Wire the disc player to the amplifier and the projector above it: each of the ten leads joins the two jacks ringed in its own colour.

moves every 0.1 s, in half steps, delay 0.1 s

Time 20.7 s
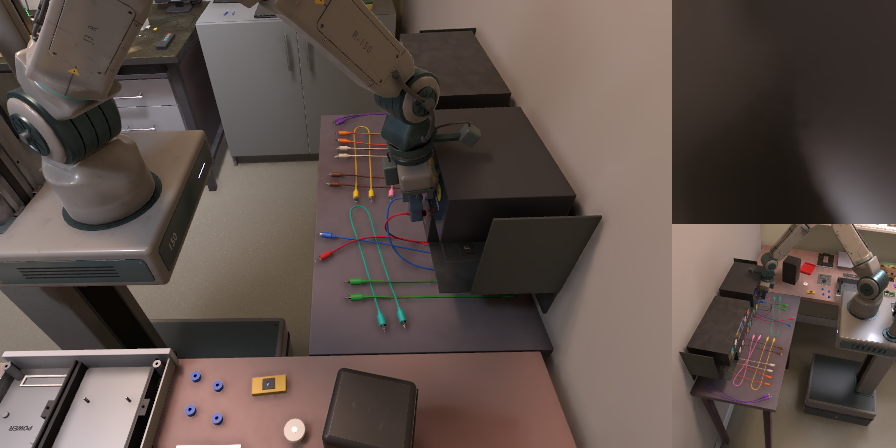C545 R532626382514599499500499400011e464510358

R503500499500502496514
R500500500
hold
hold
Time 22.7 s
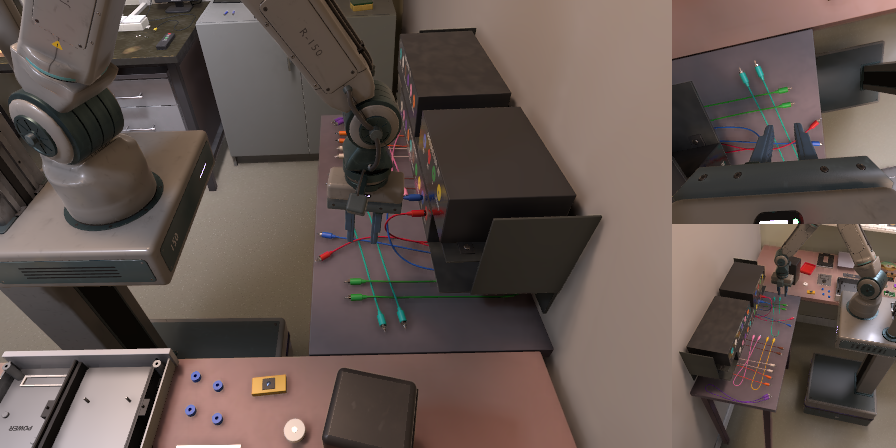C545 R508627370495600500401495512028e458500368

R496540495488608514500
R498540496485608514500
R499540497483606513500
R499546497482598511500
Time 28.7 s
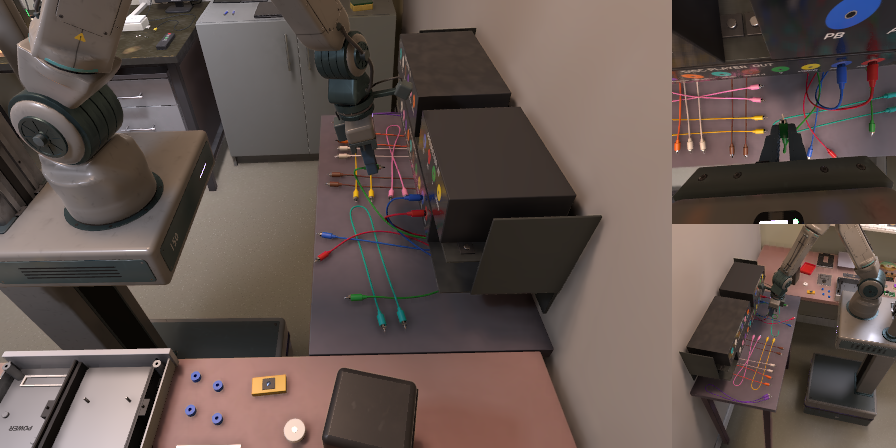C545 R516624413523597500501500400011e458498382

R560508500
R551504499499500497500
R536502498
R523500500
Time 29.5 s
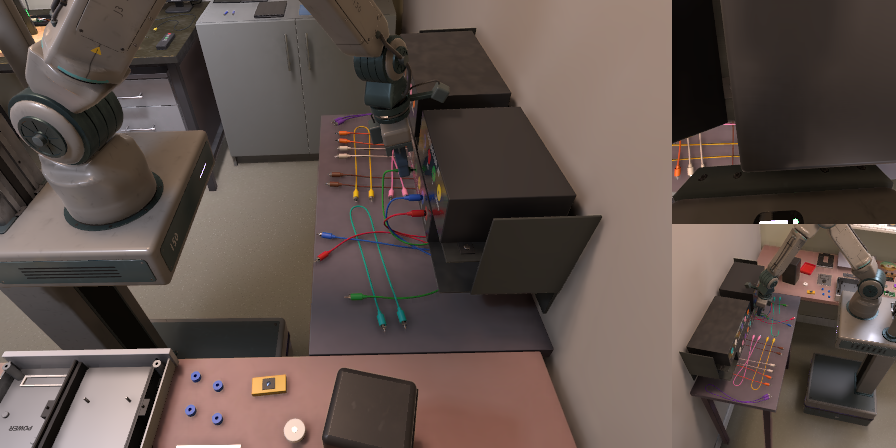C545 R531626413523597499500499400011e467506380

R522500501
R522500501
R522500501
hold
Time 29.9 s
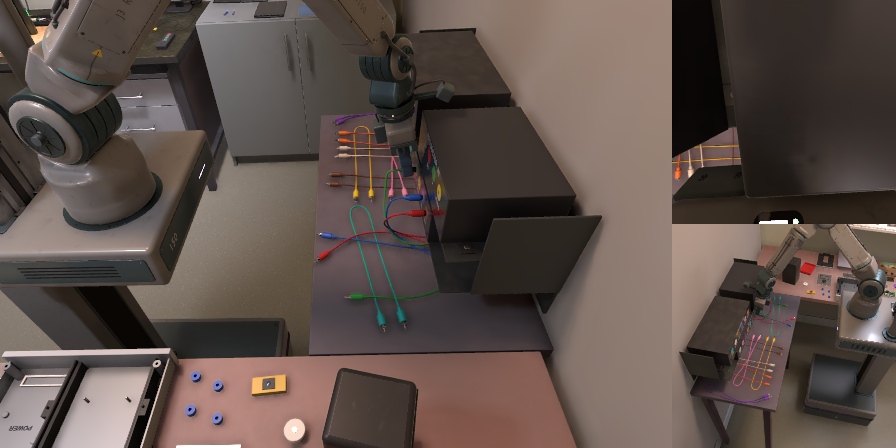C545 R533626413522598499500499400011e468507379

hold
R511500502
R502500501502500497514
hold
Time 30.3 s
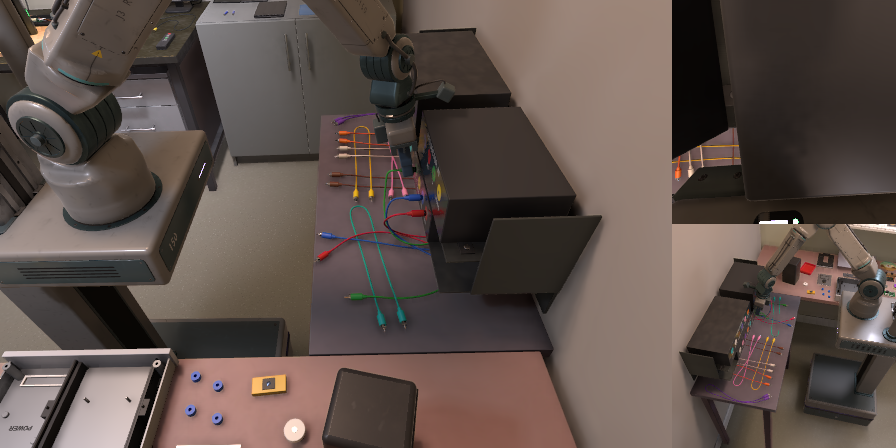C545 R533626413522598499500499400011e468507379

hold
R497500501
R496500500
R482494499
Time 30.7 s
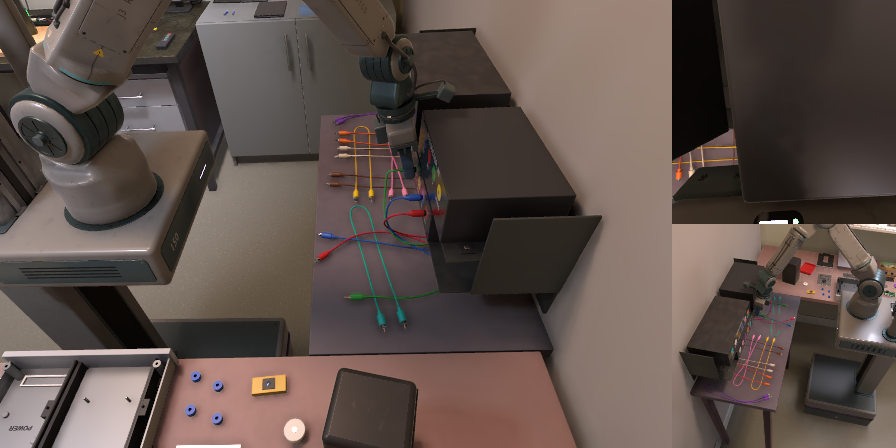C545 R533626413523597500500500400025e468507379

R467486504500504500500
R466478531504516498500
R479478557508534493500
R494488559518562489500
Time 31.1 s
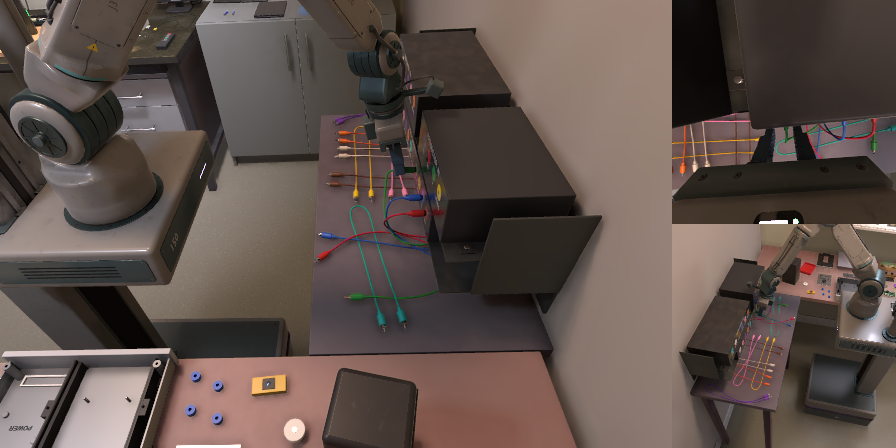C545 R528624415524597500495501400025e464503382

R503498543527588485483
R505508528533600482500
R504514525538602483500
R503522523542600483500
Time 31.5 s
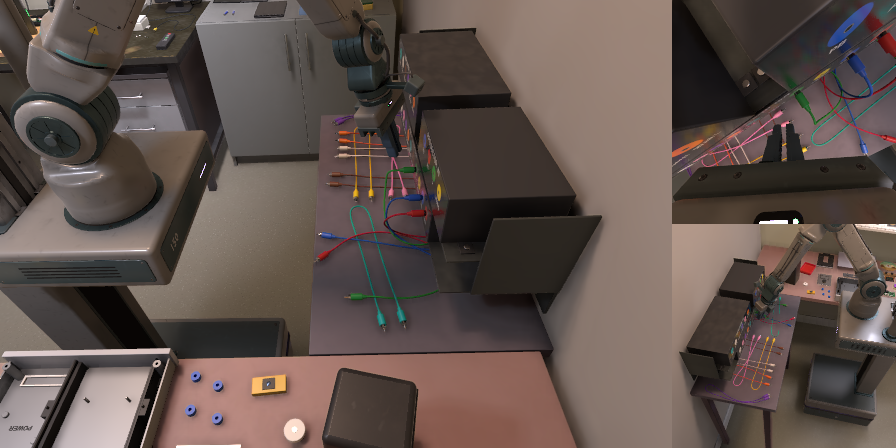C545 R528622424532595500452516414006e459500398

R499526518544600484500
R499528513547598483500
R498530511549598482500
R500532507554596483500
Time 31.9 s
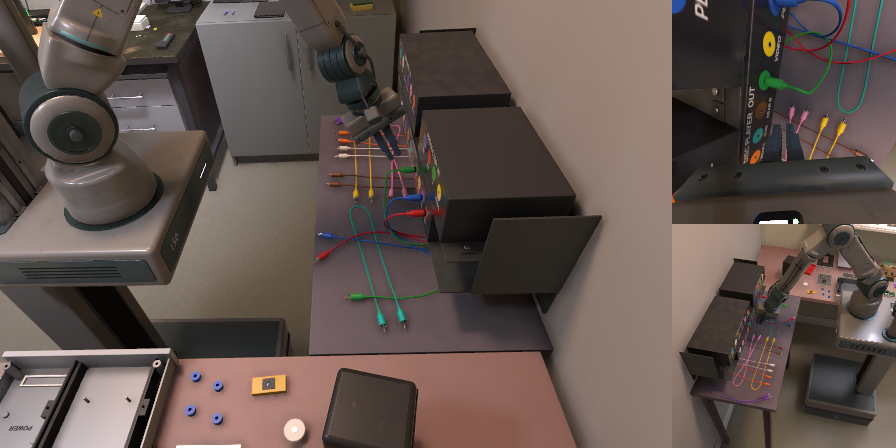C545 R528628429546589501412545483006e453502422

R504534505557592482500e492542569
R508534502558590483500
R511536502561588482500
R513536501566586482500
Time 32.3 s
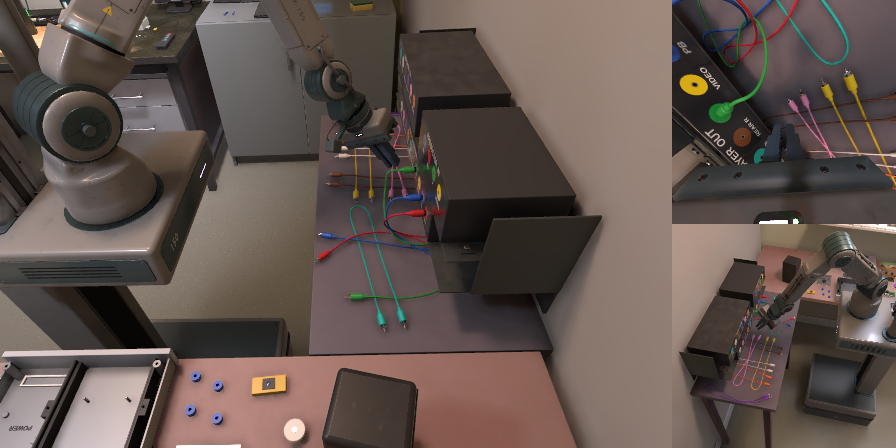C545 R529634431558582501433547557006e451511438

R519538499567582483500
R531544499564572486500
R537550500555558488500
R531546502535536492500
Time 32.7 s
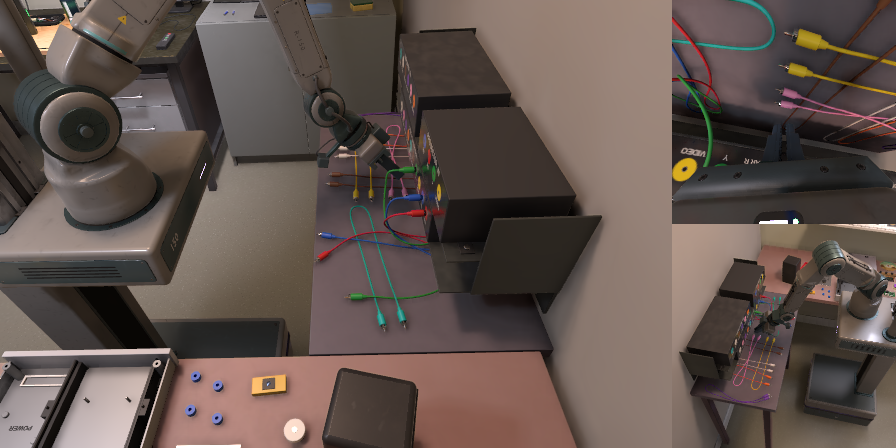C545 R533643431568573500484515598006e459519439

R519536499514514496500
R506520501
R503508499
hold
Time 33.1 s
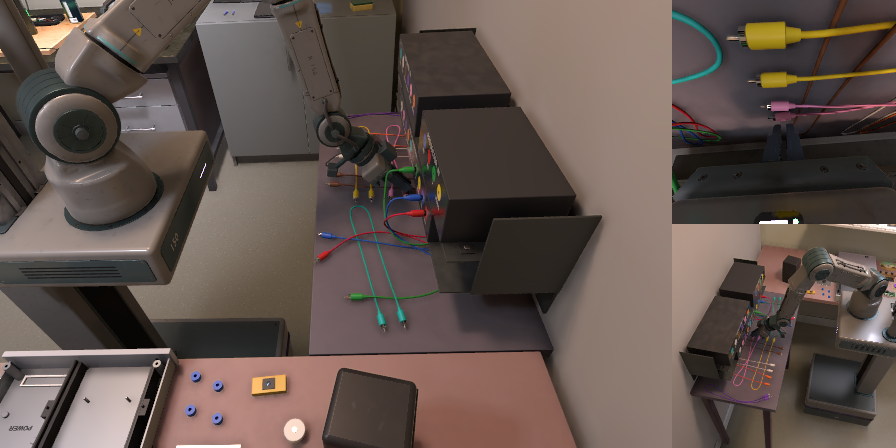C545 R538650431571571500500500600006e466526438

hold
R512510503500500500500
R526518503501500498500
R527522502
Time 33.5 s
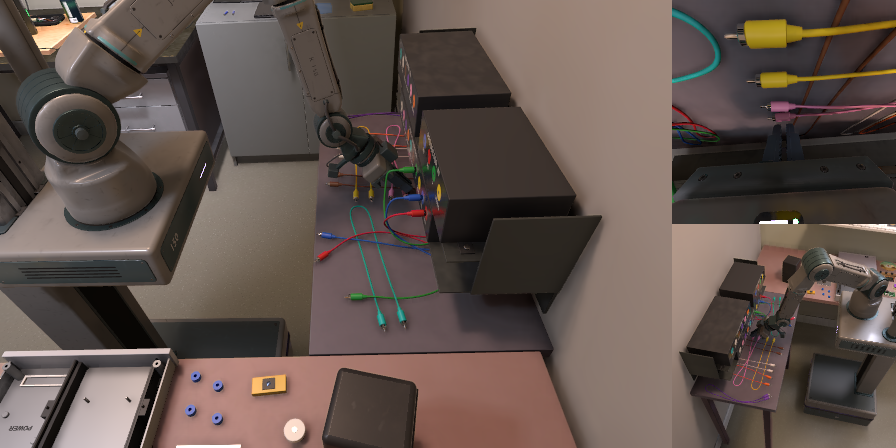C545 R539651431571571500500500600006e467527438

R518516501
R502508501
R488502500
R473500498
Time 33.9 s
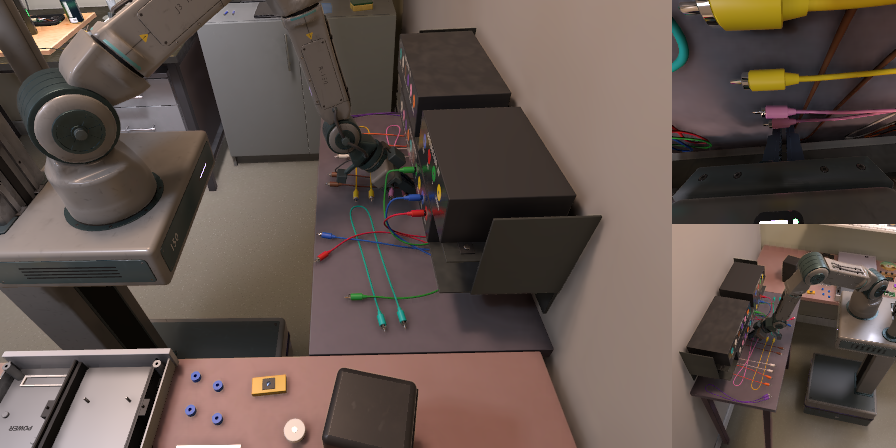C545 R543655432571570500500500600006e469531438

R462500499
R449500501
R439502502
R431502499
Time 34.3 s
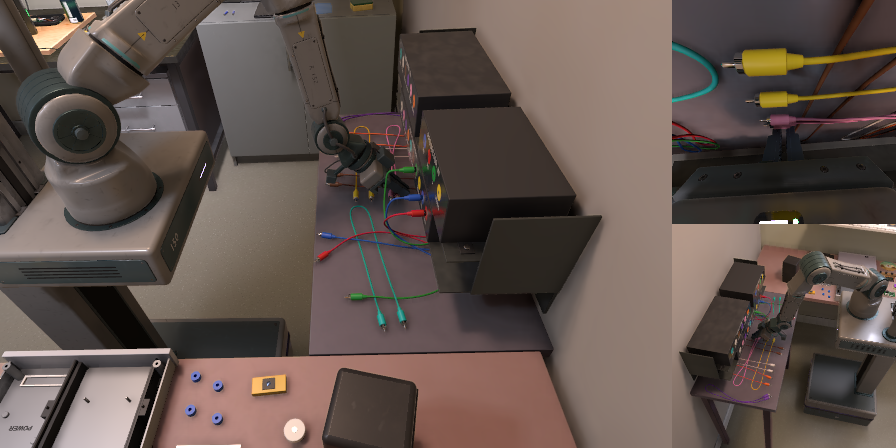C545 R537654431571570500500500600006e467530439

R429504498
R429506498
R434506499
R440506500e479500525
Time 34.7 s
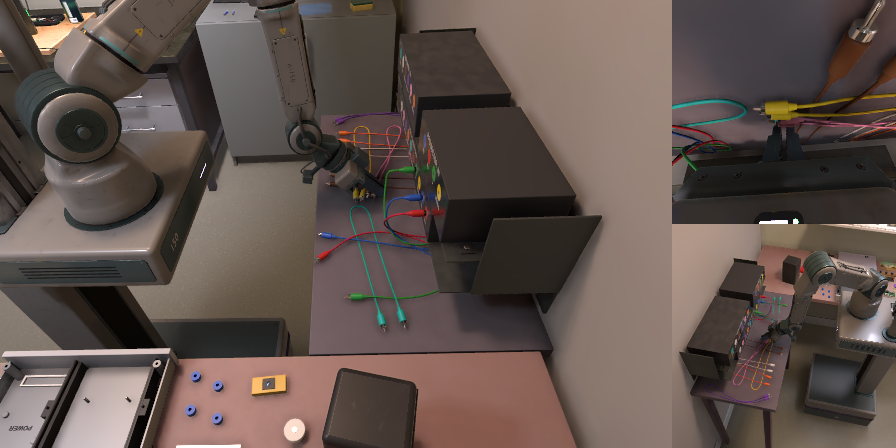C545 R524654431572570501500499600006e463527442

R450506499e481500521
R463506500e488500514
R476504498
R491500499
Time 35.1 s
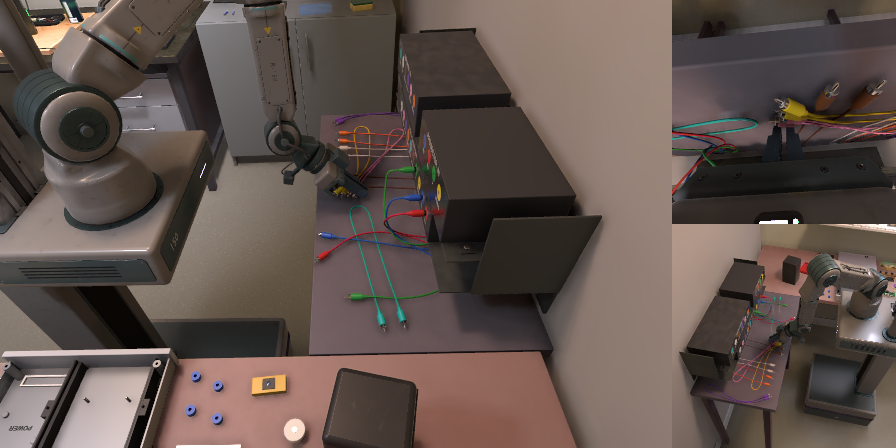C545 R512654431572569501500499600006e460527445

R502494501
R504480500
R500468500
R496474500
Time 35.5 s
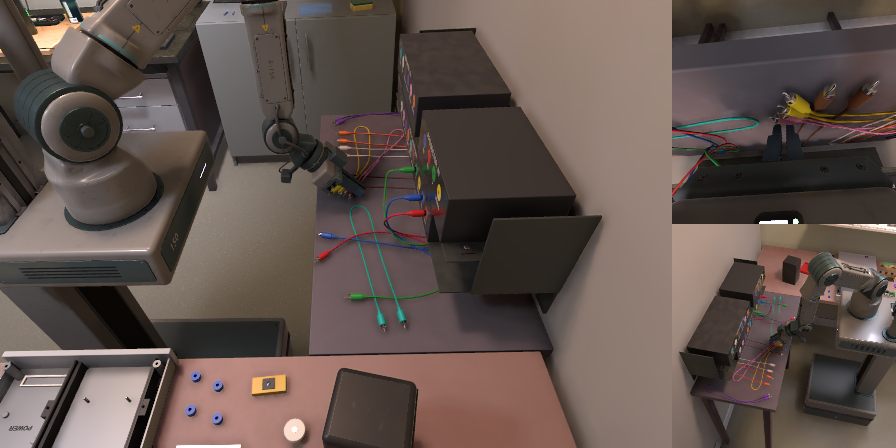C545 R512652431571570500500500600006e459525445

hold
hold
hold
R499500502492494507522
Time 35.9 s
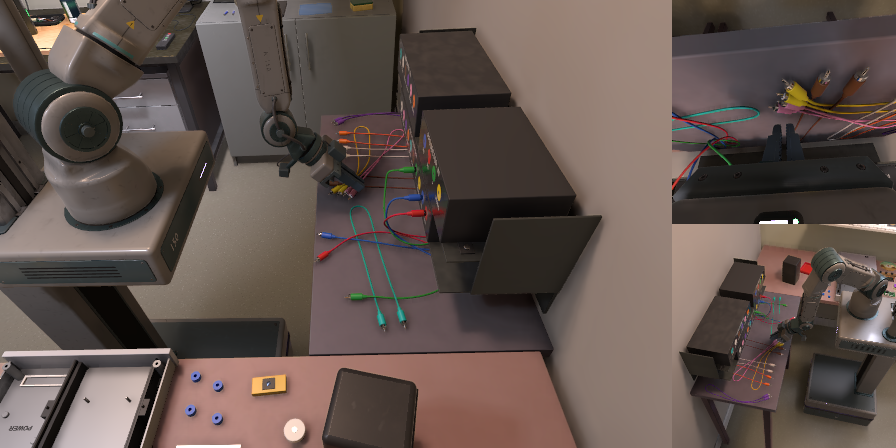C545 R511649431571570501500500600006e457522444

R498500503483486518500
R497498505469472533500
R495500504460460546500
R494500506456450556500
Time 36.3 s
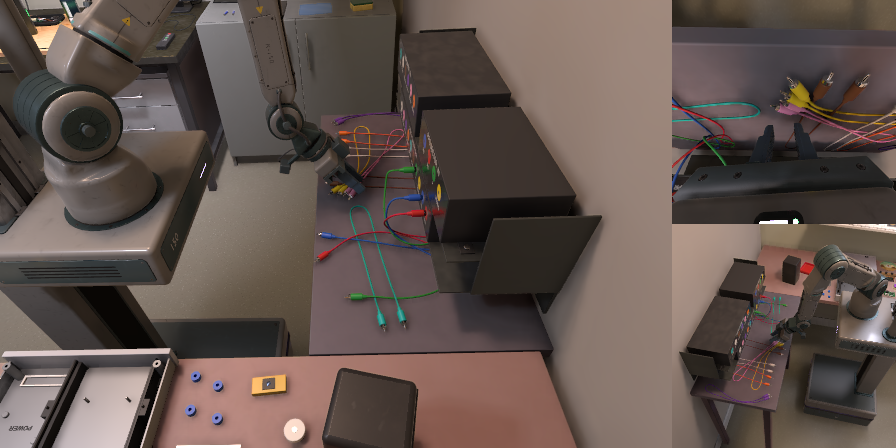C545 R511649432562578499489511599028e454518443

R493500505458444561500
R492498502464440562500
R493498500470438564500
R495498501477442560500
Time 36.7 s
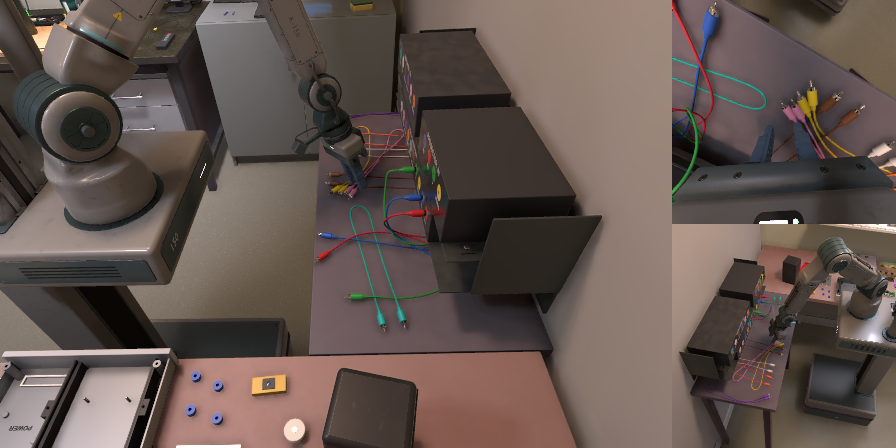C545 R509649433527596491445524580028e455514438

R494498503484448555500
R491500504492462542500
R493498505497478526500
R494500503499490513500
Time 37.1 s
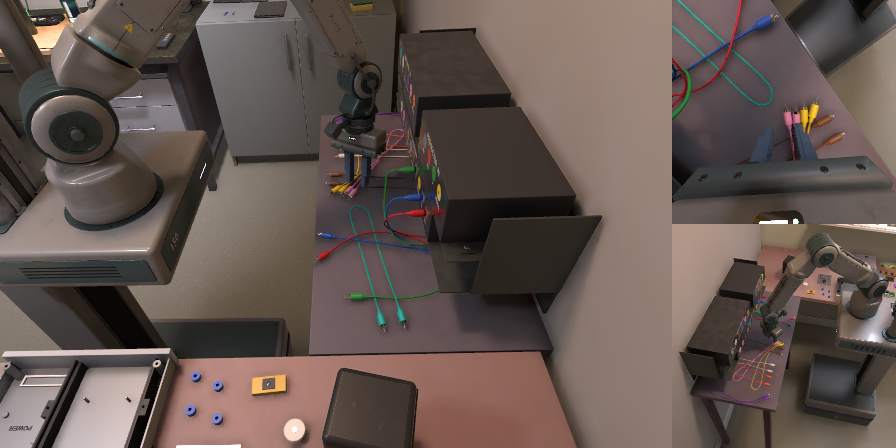C545 R509649434495598483415505552028e466517428

hold
hold
hold
hold
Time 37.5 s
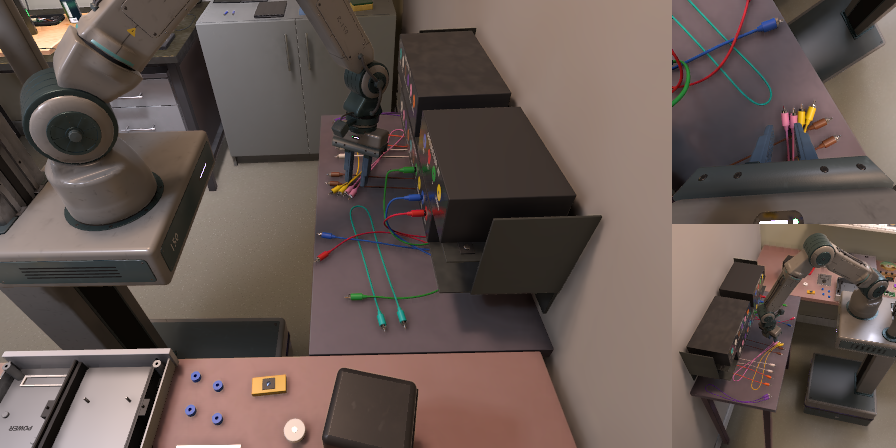C545 R508649434490598482412500548028e467519427

R489508480496500500488
R476518461492498502500
R473526454491498504500
R480530463494498503500
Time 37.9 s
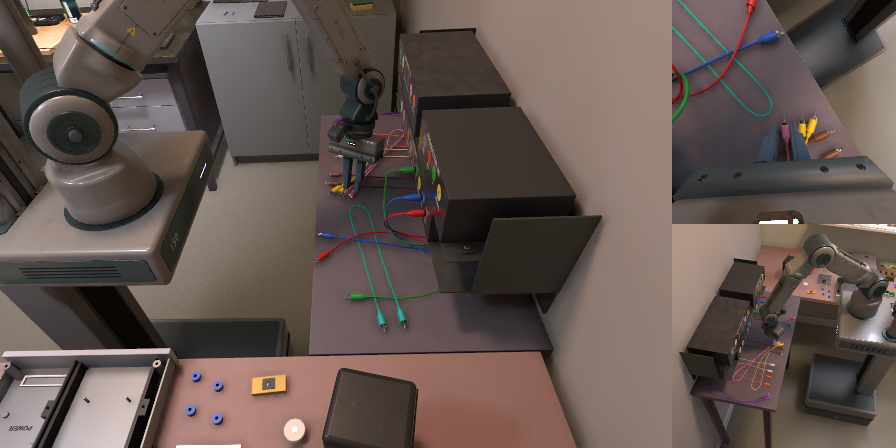C545 R505651429489597478412500547016e467519428

R486526476
R494518487
R499510495
hold
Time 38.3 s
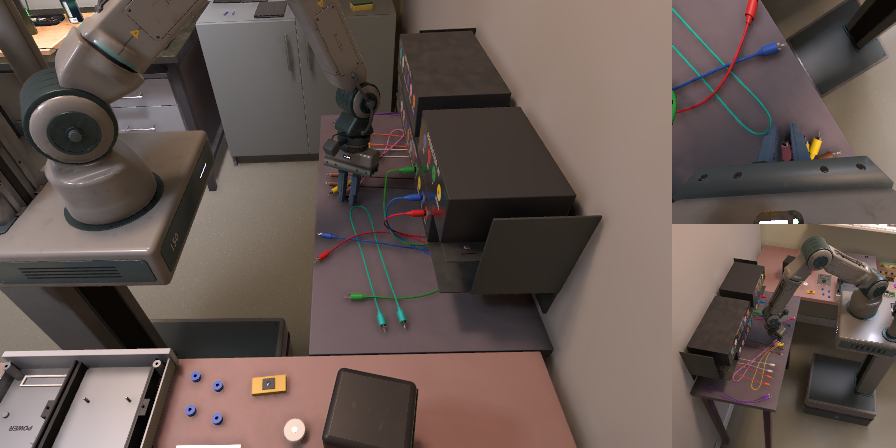C545 R502656425488596476412501547016e469521428

R501502505
R505502512
R510502522
R513502526e499512518
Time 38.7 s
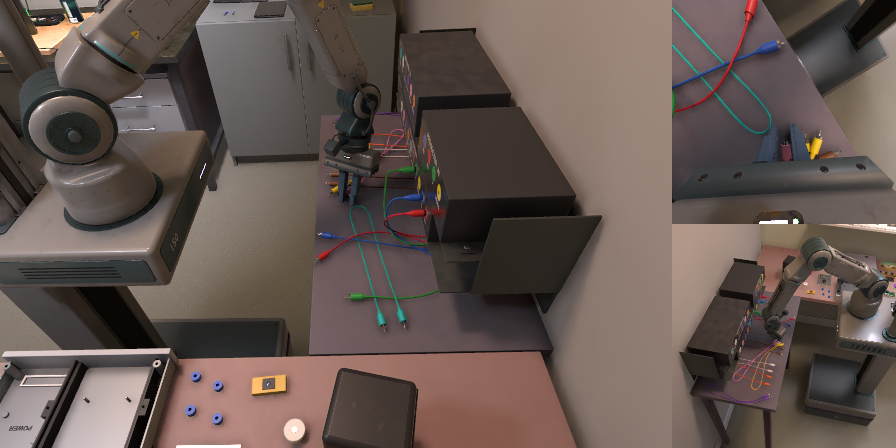C545 R503656426488596476412500547016e469522428

R514502529
R515502527
R510502522
R507502516
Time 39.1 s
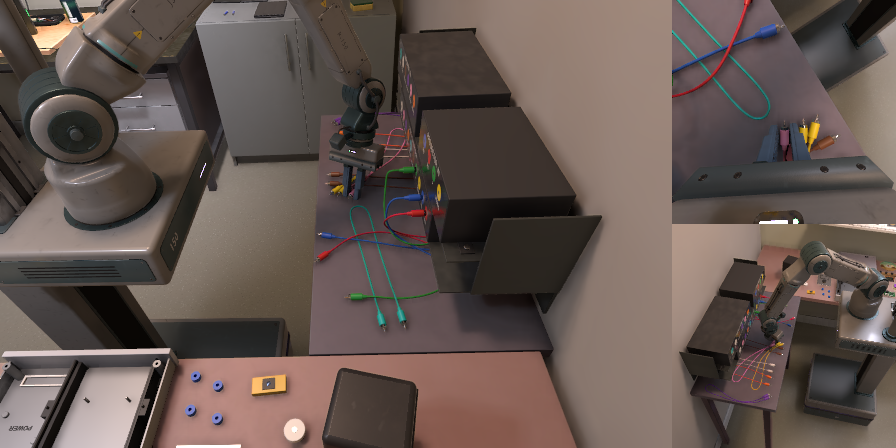C545 R506656431488596476412501547016e469524431

hold
hold
hold
hold
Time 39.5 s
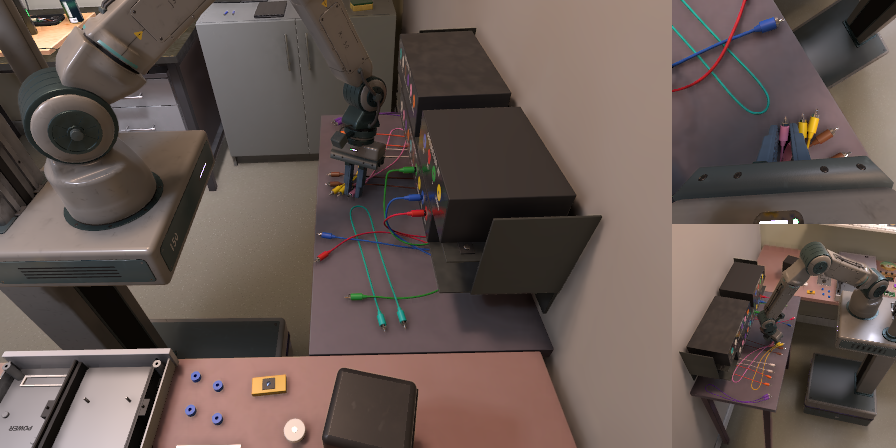C545 R506656432488596476412501547016e469525432

R503502506
R504502509500500500484
hold
hold
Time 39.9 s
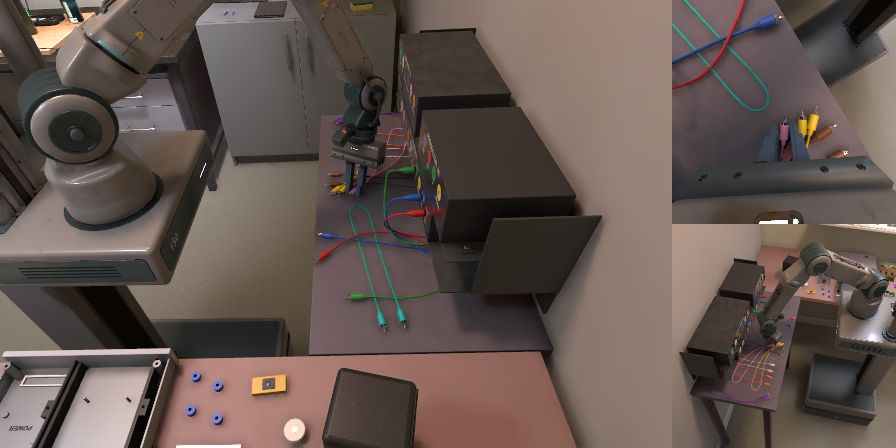C545 R506656433488596476412500547015e469525432

hold
hold
hold
R501484498
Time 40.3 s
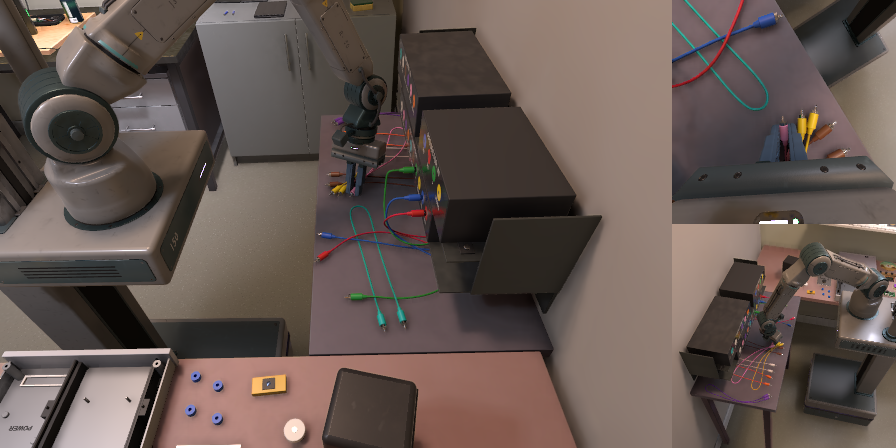C545 R506656433488596476412500547011e469525432

R500462500
R498424499
R497398501502496501500
R498390508506470501500
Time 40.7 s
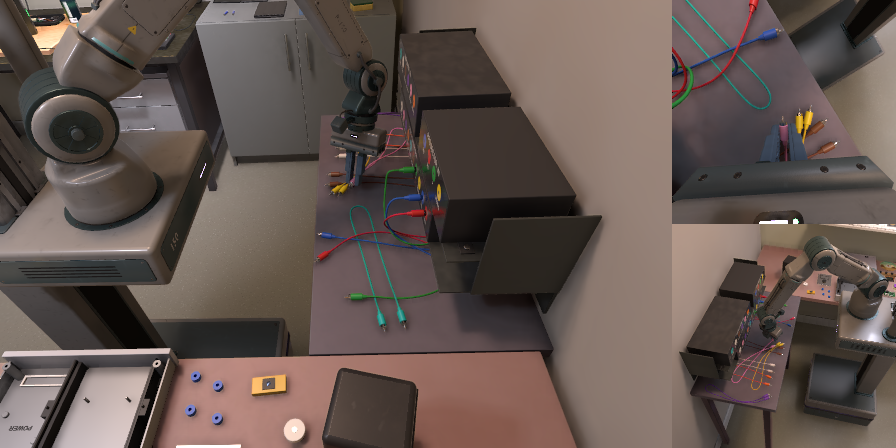C545 R506645434488596476411501546011e466519431

R499402518511438504500
R503422527516414505500
R503442534516404505500
R507458543515398502500
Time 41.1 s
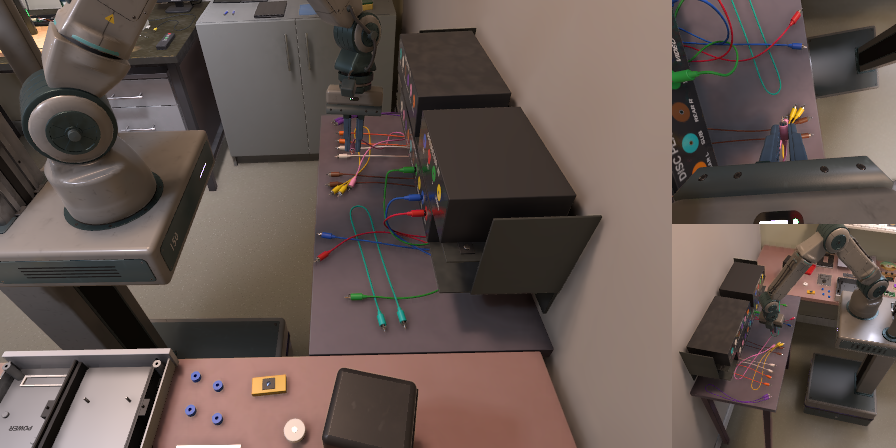C545 R507627438496598481400496502011e457505421

R509470552512396500500
R511480557508396498500
R511490562506398494500e500498496
R512498563504398493500e503504499
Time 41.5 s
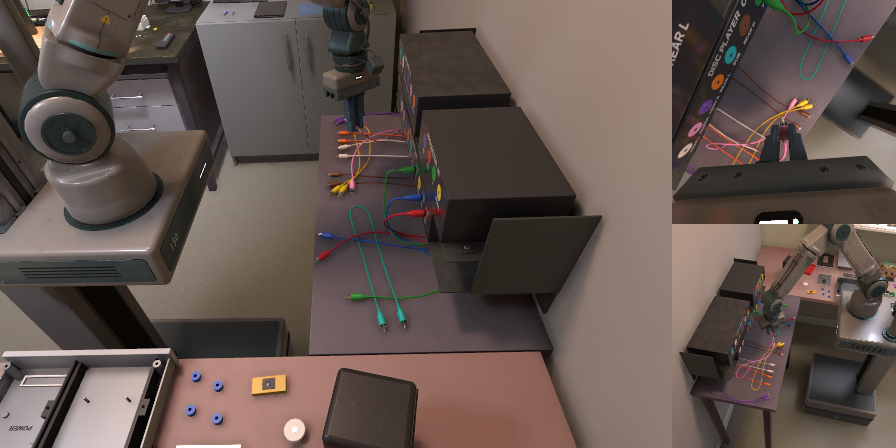C545 R508621447505599488419497441011e456501415

R512502563501398491500
R520504562499406490500
R524506562497420489500
R527510546498450492500
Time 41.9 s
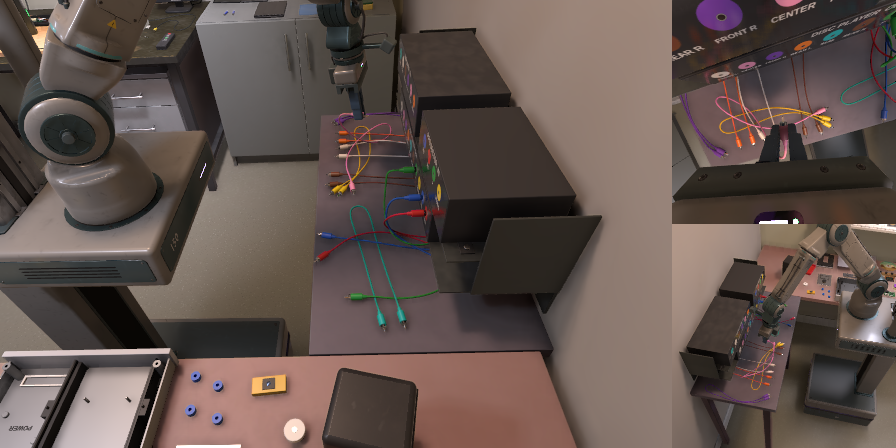C545 R512621461517598498484500401011e457503415

R525514524499478497500
R517508507
R507504500
hold
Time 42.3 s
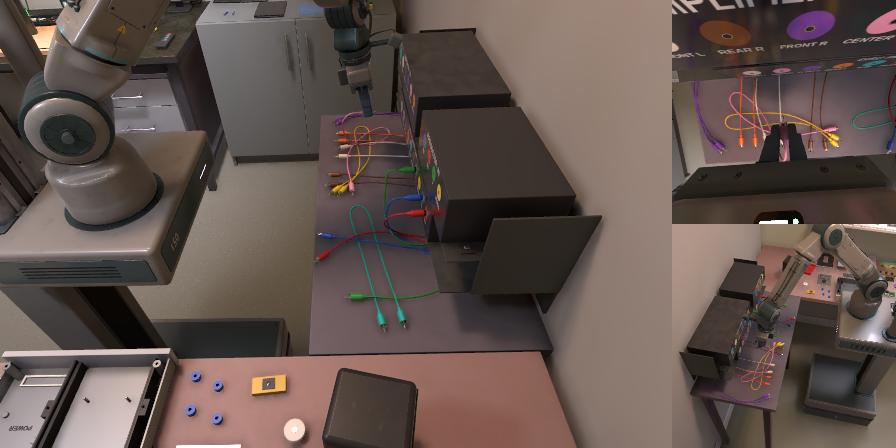C545 R516623466520598500501500400011e462507417

hold
hold
R519504499
R540508498
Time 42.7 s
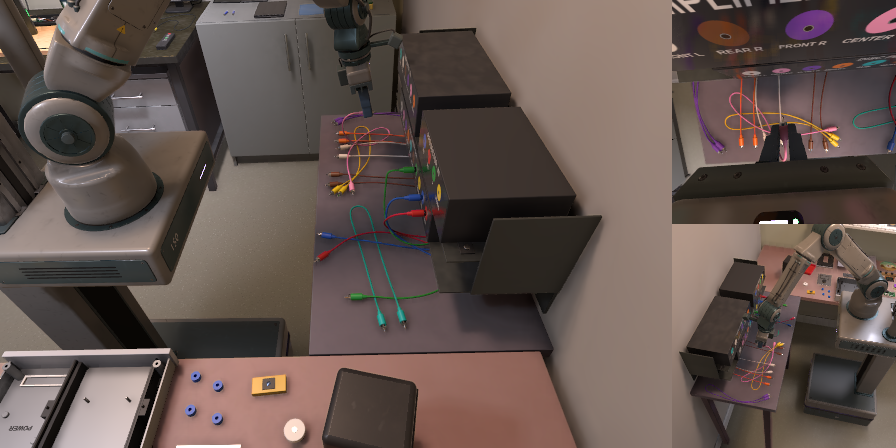C545 R516624466520598500501500400011e462507417

R557512498499502502500
R561508498
R549504498
R535502499502500501500
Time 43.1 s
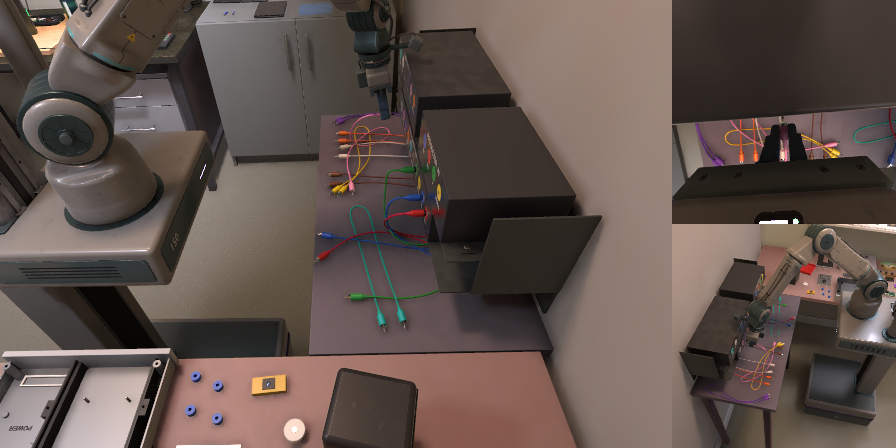C545 R528625466519598499500499400011e468513416

R521500500
R516500500
R513500501
R513500501
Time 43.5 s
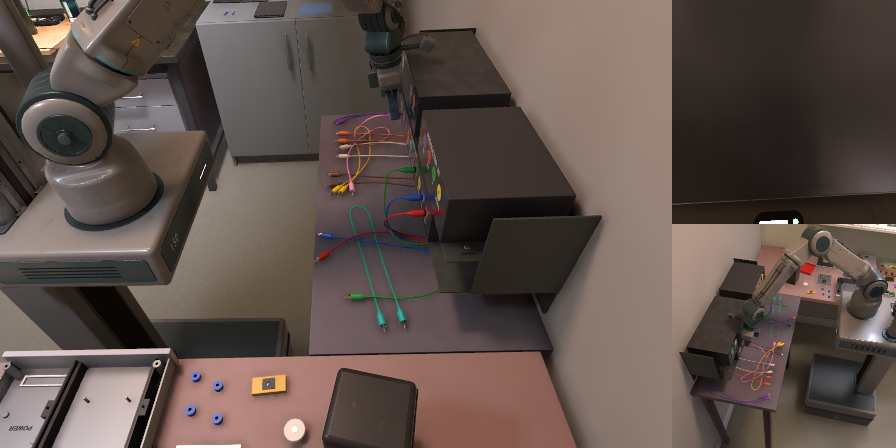C545 R532626466518598500500500400011e471516416

R518498501
R520498502
R520498502
R517498503
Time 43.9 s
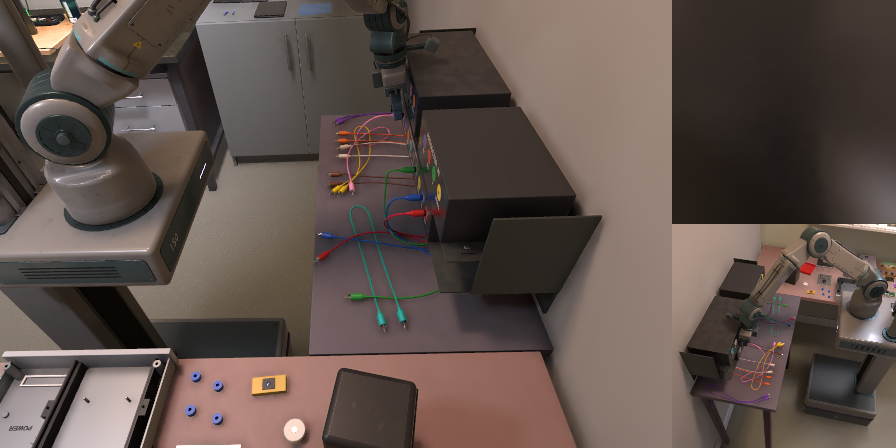C545 R534626465517599499500499400011e472518415

hold
R517498503
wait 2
R510500503
R503500502500500496514
R501500503
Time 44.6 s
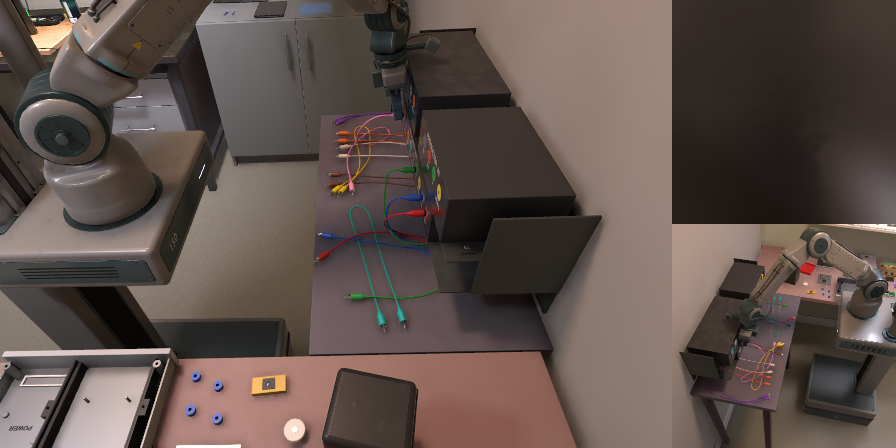C545 R534626465516599499500499400011e472518415

R502500501
hold
R496498500
R481496501
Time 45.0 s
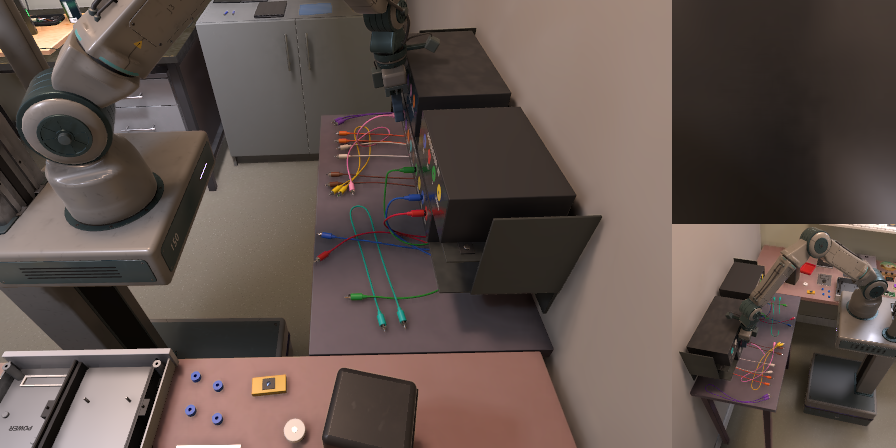C545 R534626465518598499499499400025e472518416

R460490502502502501500
R428484509503514502500
R408480516505532503500
R415484523509562508500
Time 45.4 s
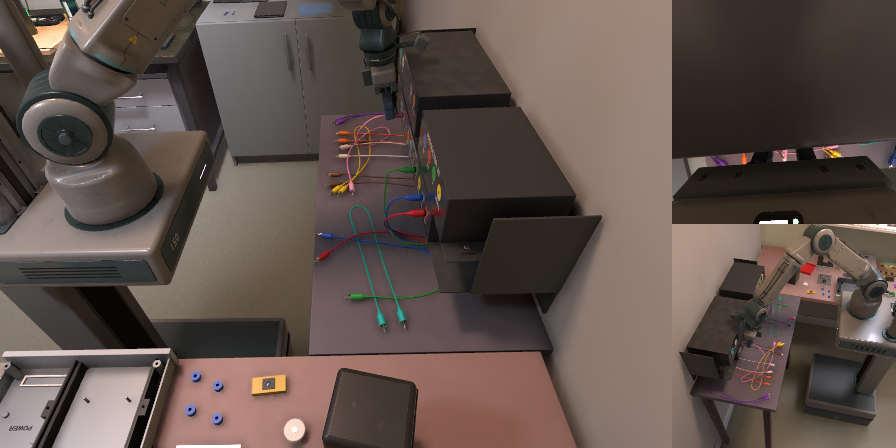C545 R526624466518598500496501400025e468513416

R438490527513592514503
R460496530513606517500
R467498534512610516500
R470500536508610514500e481508545
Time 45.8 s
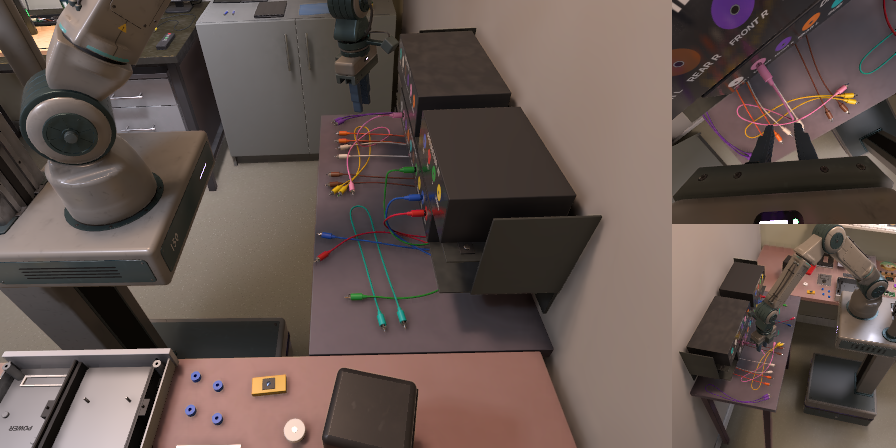C545 R512622472510599500442506419028e460508421

R474504538505610515500e484512548
R478510538503610515500
R479516536500610516500
R480526530495610516500
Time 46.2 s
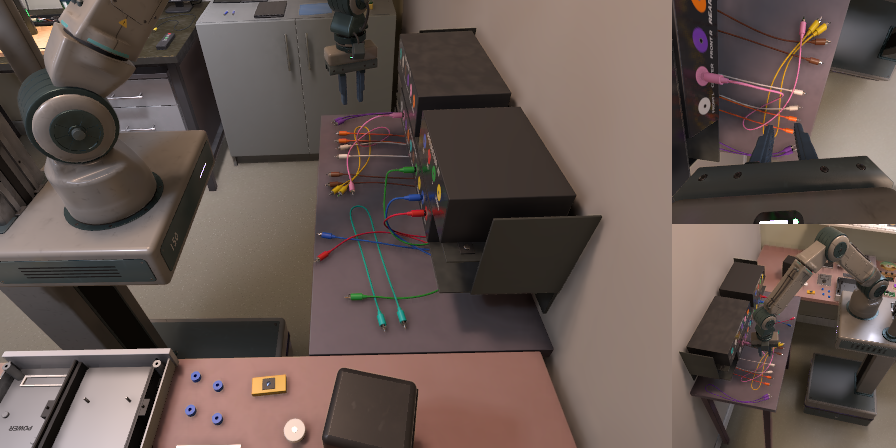C545 R507622480500600500401500484028e457510430

R483532525494610515500
R487540518491610516500
R492542514489610515500
R494546510485608514500
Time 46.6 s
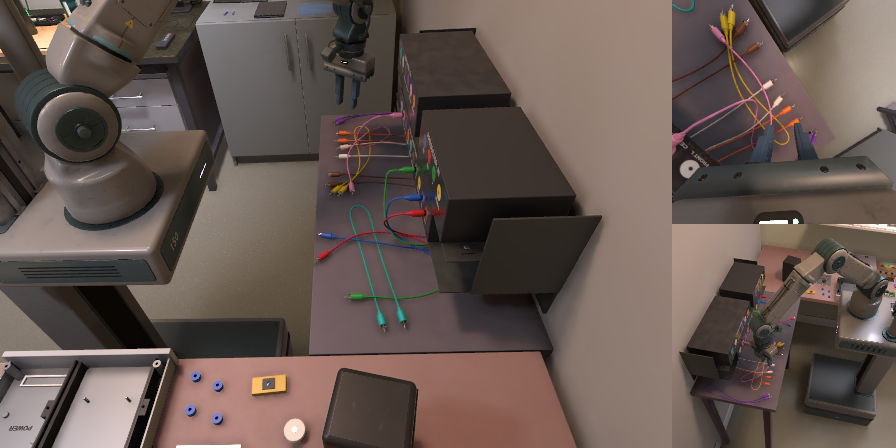C545 R503629485489599501420491559028e457517439

R496548507482606515500
R496556502483598513500
R498564499484582512500
R498558499489550507500
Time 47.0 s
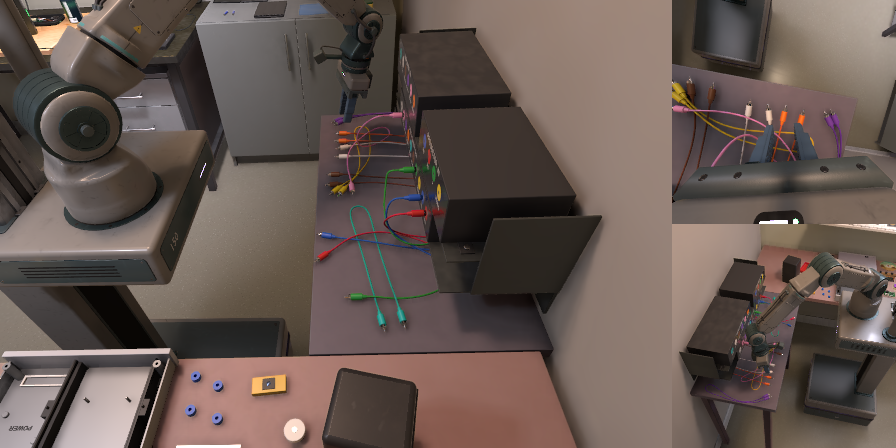C545 R502639487480598501482496598028e458526446

R500544500496520502500
R500522500
hold
hold
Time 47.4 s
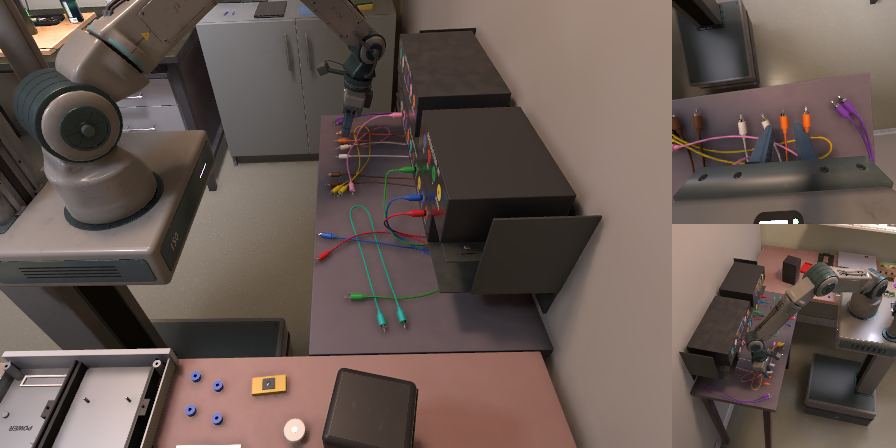C545 R502648487477597501505500600028e461533449

hold
hold
R499510502499500495491
R496520502499500490500
R494528503500500488500
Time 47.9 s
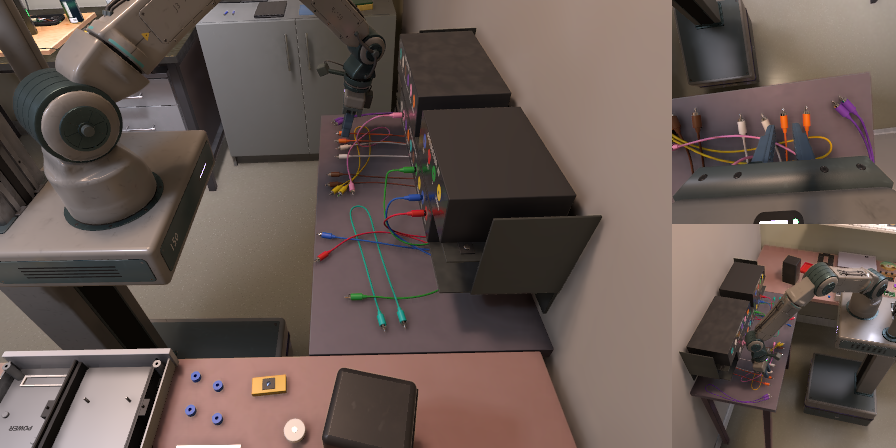C545 R502649487478598501505500600019e460533450

R495528501501500491500
R497524501501500494500e490508513
R497518501
R497512501
